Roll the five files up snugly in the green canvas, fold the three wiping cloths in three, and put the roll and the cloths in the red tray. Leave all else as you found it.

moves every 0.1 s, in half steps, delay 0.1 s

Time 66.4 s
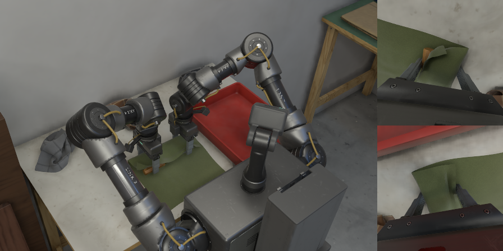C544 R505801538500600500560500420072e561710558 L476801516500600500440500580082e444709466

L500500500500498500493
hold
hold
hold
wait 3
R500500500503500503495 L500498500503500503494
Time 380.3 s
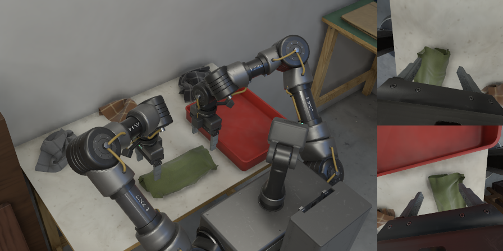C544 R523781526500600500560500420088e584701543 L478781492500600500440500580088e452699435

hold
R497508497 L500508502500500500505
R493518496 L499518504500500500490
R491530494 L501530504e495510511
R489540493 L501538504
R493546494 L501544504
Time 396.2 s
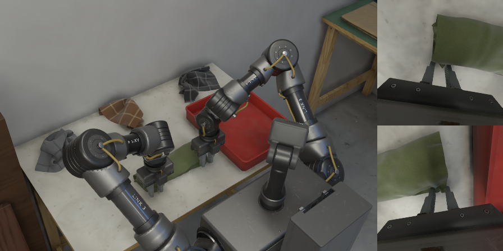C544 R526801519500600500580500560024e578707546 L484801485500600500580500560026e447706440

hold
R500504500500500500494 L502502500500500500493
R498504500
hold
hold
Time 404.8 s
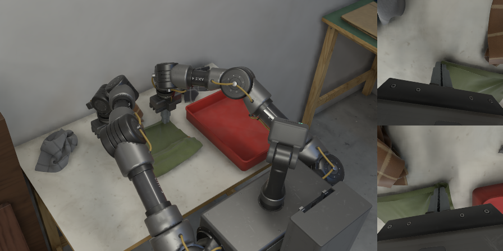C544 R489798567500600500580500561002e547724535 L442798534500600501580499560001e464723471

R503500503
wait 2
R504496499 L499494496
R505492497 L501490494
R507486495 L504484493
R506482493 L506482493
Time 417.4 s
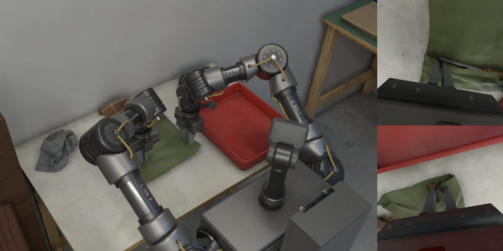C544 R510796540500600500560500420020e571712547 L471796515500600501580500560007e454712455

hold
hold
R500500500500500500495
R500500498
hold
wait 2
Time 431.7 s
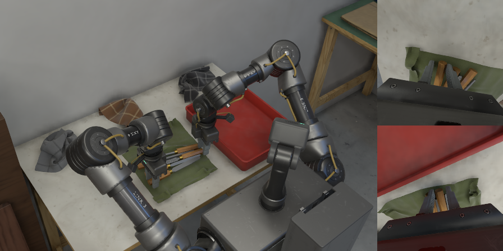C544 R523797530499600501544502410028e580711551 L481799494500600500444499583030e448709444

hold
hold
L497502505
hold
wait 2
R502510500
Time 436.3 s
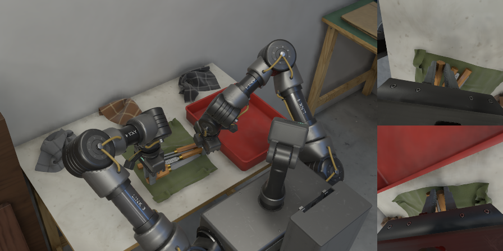C544 R523798531489594532543533416020e574703540 L479791489500600500441500581020e447705437

R502500500523498509500 L485492468
R500500500517500508500 L484494470
R500498500511500507500 L482496471
L481498473
L484498478
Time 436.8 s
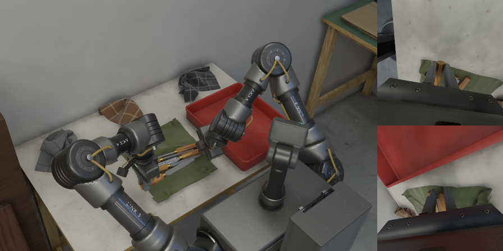C544 R523798531481586548540551424020e568699531 L475790481500600500440500580020e443705428

L489498483e497496479
L492498490
hold
hold
hold
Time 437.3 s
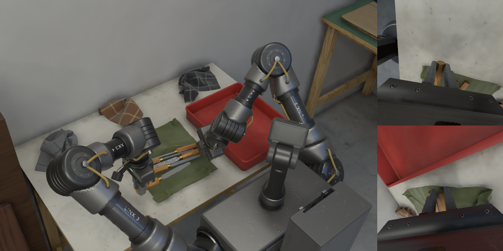C544 R523798531481586548540551424020e568699531 L472789478500600500440500580020e441704424

hold
hold
L503498497
hold
L502498498
hold
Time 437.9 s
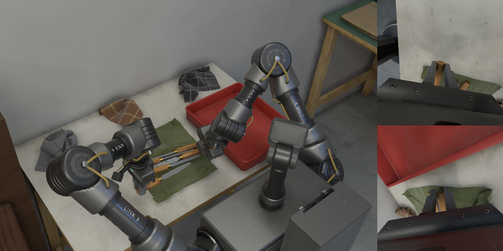C544 R523798531481586548540551424020e568699531 L472789477500600500440500580020e441704424

hold
R500500500500500500514
R500500498500500500506
hold
hold
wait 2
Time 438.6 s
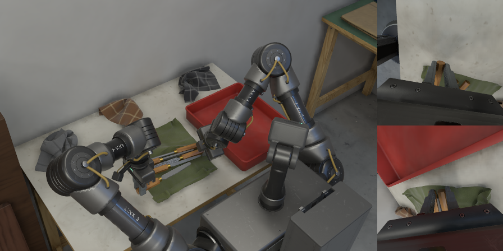C544 R523798531481586548540551424026e568699531 L472789477500600500440500580020e441704424

hold
hold
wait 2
R502498500
R506494499
R510492500
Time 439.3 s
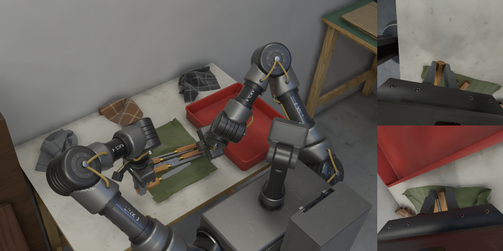C544 R523798531481586548540551424026e568699531 L472789477500600500440500580020e441704424

R516492504496500501500
R519494508487498501503
R517498514477498501500
R513502515467498499496
R507504514464498494500
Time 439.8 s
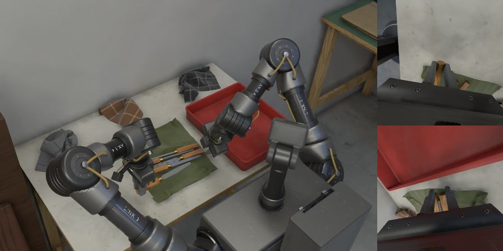C544 R526796533480589541541545421026e577699538 L472789477500600500440500580020e441704424

R502504511465498490492
R498506508469498485500
R494508507471498481500
R492510506474500480500
R492508506477502483500e484514507
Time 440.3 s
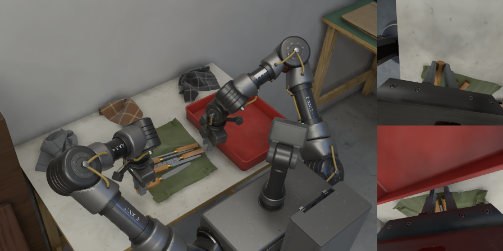C544 R527798535490599513545516412021e587707550 L472789477500600500440500580020e441704424

R494506507483500486500
R497504503490500492500
hold
R500500500
R500500500
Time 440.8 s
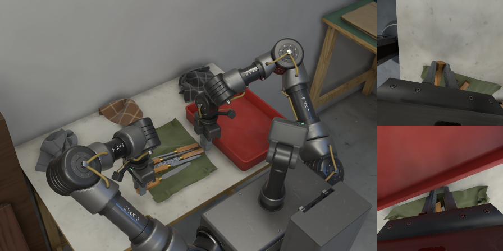C544 R526799537500600500545500411021e584710551 L472789477500600500440500580020e441704424

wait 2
R498500500
R495500497
R491500496
R487500493
R485500493
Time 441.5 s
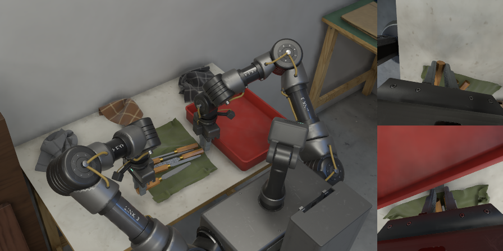C544 R524799536500600500545500411021e583710551 L472789477500600500440500580020e441704424

R485498493
R485498493
R487500493
R491500496
R493498496
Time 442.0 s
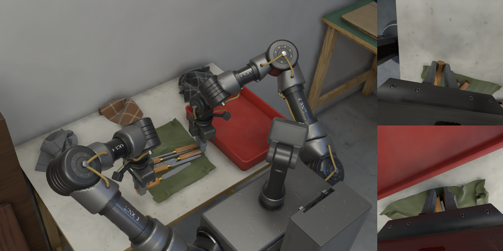C544 R521799534500600500545500411021e579710550 L472789477500600500440500580020e441704424

R498490500
R502480500500500500507
R497468497
R484462490500500500521
R467470482
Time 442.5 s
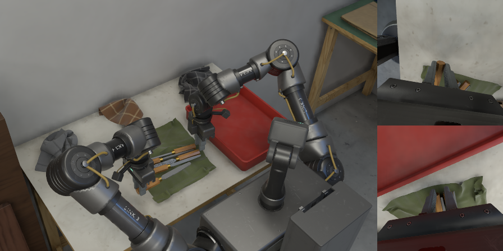C544 R520796534500600500545500411023e579708548 L472789477500600500440500580020e441704424

R456482476500500500517
R449494472
R449498472500500500512e452498467
R449500470e453500465
R449500470500500500509e452502467
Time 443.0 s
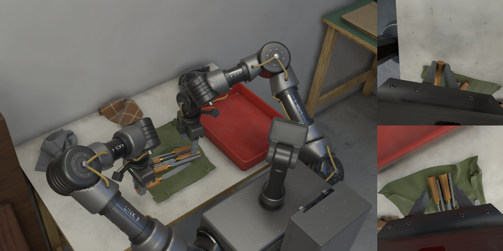C544 R509792528500600500545500411067e570707541 L472789477500600500440500580020e441704424

R453502471e455506471
R457502474500500500504e461506473
R466502478e470506477
R475502484
R488500491
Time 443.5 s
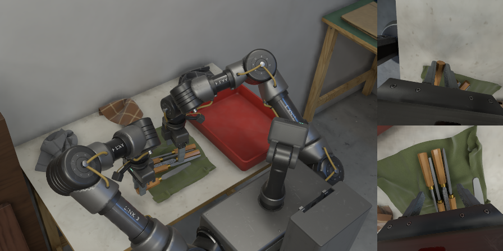C544 R498792521501600500545500411080e559708533 L472789477500600500440500580020e441704424

hold
R500500500
hold
hold
R500504500
R498510500
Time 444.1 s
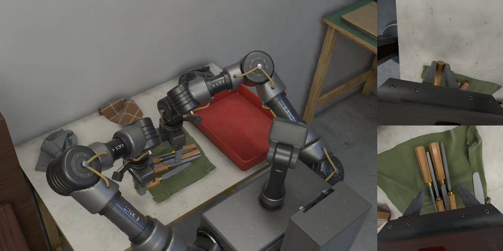C544 R496792520501600500545500411080e557708532 L472789477500600500440500580020e441704424

R496518499500502502500
R496524499500502502503
R498524500
R500524500500500500496
R500518500500500500496
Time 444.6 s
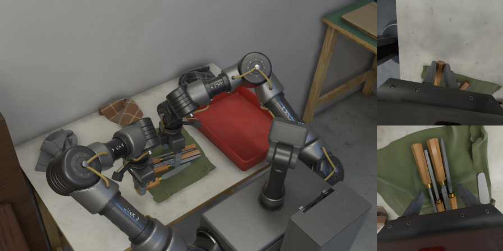C544 R496797520500600500545500411083e556711534 L472789477500600500440500580020e441704424

R500514500
R500506500500500500496
R500502500500500500496
hold
R500502500500500500496
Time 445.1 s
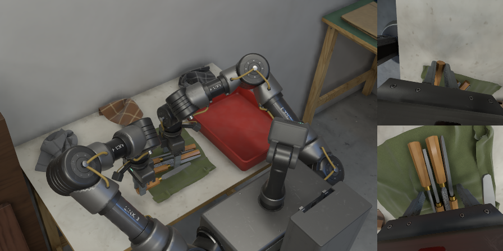C544 R495799520500600500545500410076e555713535 L472789477500600500440500580020e441704424

R500500500500500500496
R500500500500500500497
hold
hold
R500500500500500500496
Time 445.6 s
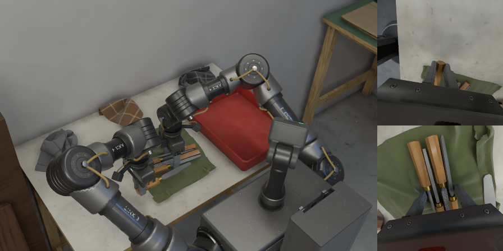C544 R495800520500600500545500410069e555713535 L472789477500600500440500580020e441704424

hold
hold
hold
R502500498500500500496
hold
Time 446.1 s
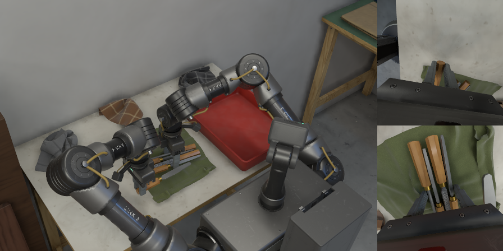C544 R495800520500600500545500410061e555713535 L472789477500600500440500580020e441704424

R500498500500500500496
R500498500500498500500
R502500500500496500496
R502500498500494500500
R502500498500494500496
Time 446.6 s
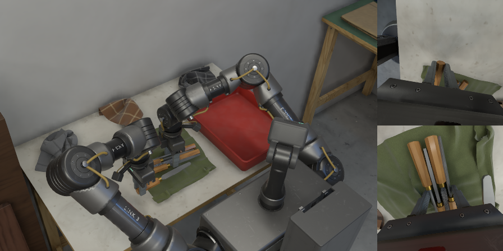C544 R496800520500600500546500411054e555713535 L472789477500600500440500580020e441704424

R503500497500494500500
R505500497500492500496
R504498499500492500500
R504498499500492500496
R504500499500492500500
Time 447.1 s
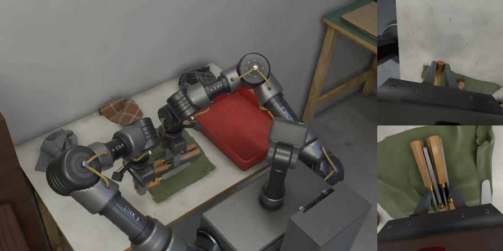C544 R496800520500600500551500414046e556712535 L472789477500600500440500580020e441704424

R502500498500492500496
R502500498500492500500
R502500498
R502500498500496500500
hold
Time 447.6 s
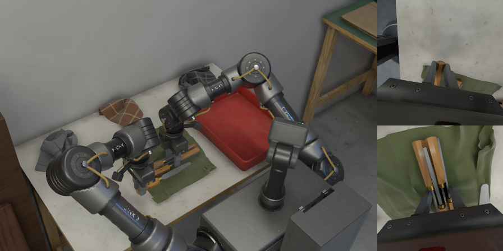C544 R497800519500600500556500417042e556712535 L472789477500600500440500580020e441704424

hold
hold
hold
hold
hold
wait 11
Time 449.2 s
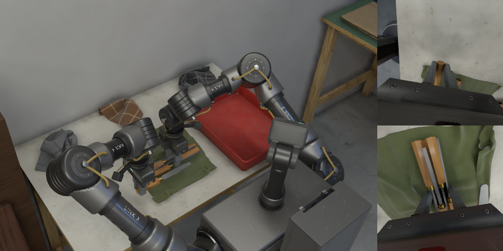C544 R497800519500600500557500418042e556712535 L472789477500600500440500580020e441704424

hold
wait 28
R502500500502498500514
R502500500502498500508
R500500500500500500500
hold
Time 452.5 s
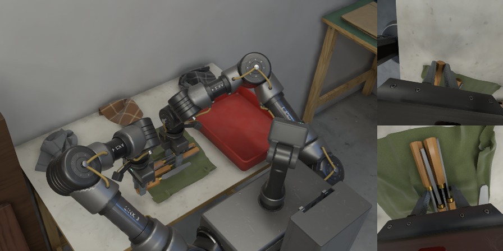C544 R497800519500600500558500419056e556712535 L472789477500600500440500580020e441704424

R500500500500500500506
hold
hold
hold
R500498500
R500496500
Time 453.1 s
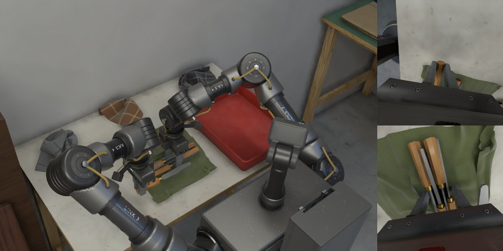C544 R497800519500600500558500418056e556712535 L472789477500600500440500580020e441704424

R500492498500500500504
R502486500
R504480501500500500505
R507470506e514478491
R512464509500500500503
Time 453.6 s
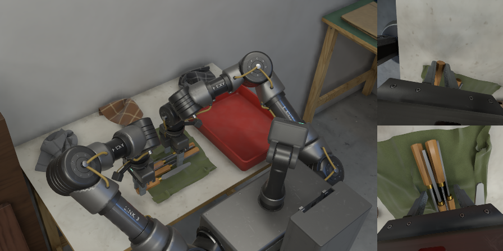C544 R497797519500600500558500418065e557710534 L472789477500600500440500580020e441704424

R519462515 L499498506
R529468519 L496498516502502500500
R534474524 L492498527
R537478525 L490498535500504500500
R537482525 L493498539
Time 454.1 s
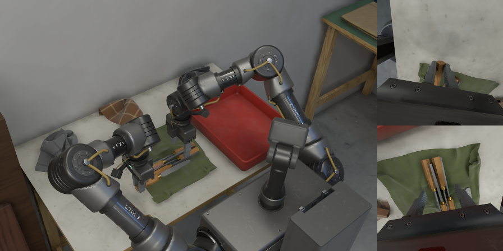C544 R504788524500600500558500418068e564705535 L471789481500600501441499580020e442705425

R539486527500500500504 L497498542500504500500
R537490527 L502498546
R534494524 L506500544
R527498518500500498497 L511502543
R520498513e520494504 L513502542
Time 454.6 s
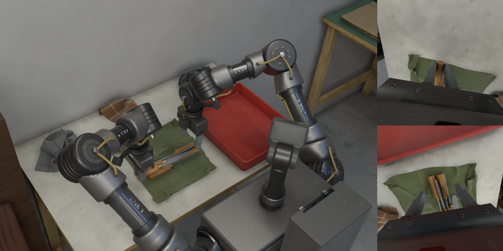C544 R513786530499600500558500418072e574703540 L471789492500600500442500582020e445705434

R511498507e512494501 L517502541
Re506496499 L522504538
L524506532
L525510526
L520510519
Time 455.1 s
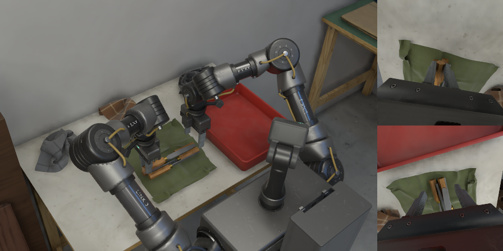C544 R515785532500600500558500418069e577702541 L476790501500600500442500582020e450706444

L515508514
hold
hold
L500500498
hold
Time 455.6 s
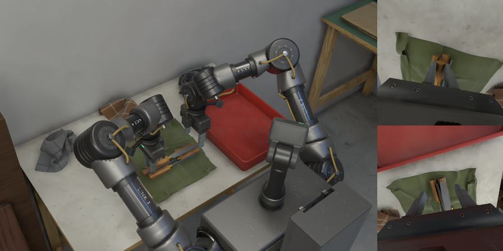C544 R515785532500600500558500418069e577702540 L478792504500600500442500582020e452707448

L500500500
L500500500500498500500
L502502500e504496501
L502506500500496500500
L502506500
L502506500
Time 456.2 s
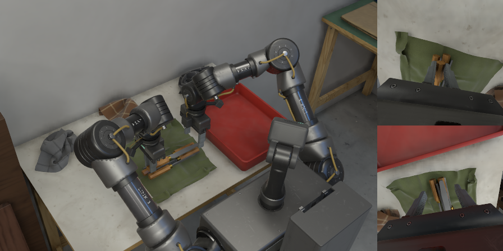C544 R515785531500600500558500418069e576702541 L479793504500600500441500581020e453707448

L502506500
hold
L500504500
hold
hold
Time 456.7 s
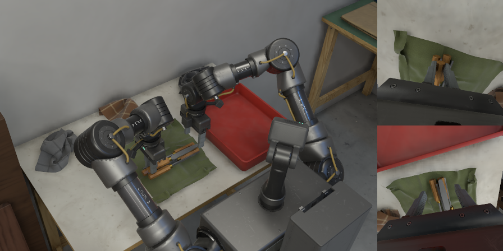C544 R515785531500600500558500418069e576702541 L479794504500600500441500580020e452708449

hold
hold
L500502498500500500514
hold
L500500500500500500507
hold
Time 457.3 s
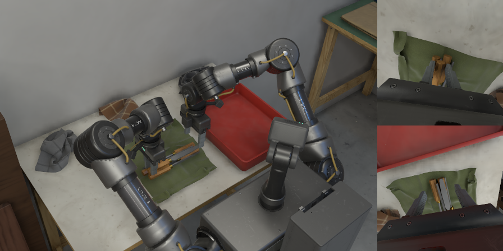C544 R515785532500600500558500418069e576702541 L479795504500600500441500580033e452708449

hold
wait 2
L500498500
L500494500
R502500498500498500500 L500486498500500500505
R502498498500494500495 L500478498500500500503
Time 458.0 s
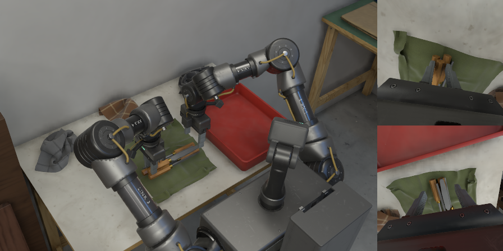C544 R515785531500600500558500419069e576702541 L479794504500600500441500580027e452708449

R505498495500486500500 L499470496
R508498494500478500494 L495468493500504500500
R510500490500470500500 L495476487500516500500
R513500489500464500497 L496484483500526500500
R513500487500462500500 L499490479500534500500
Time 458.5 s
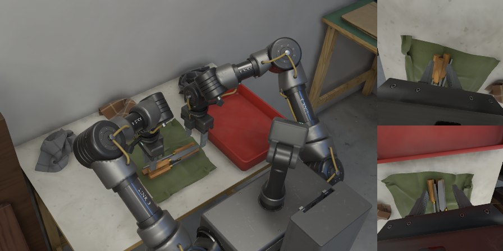C544 R517785530500600500572500430056e578701540 L478787502500600500446500584030e453704445

R511498486500462500497 L501492478500538500500e501484478
R511500486500464500500 L503494478500540500500
R511500486500466500497 L503494478500540500500
R511500486498468500500e512490494 L505496479500540500500
R511500486498468500497 L504496480500540500500
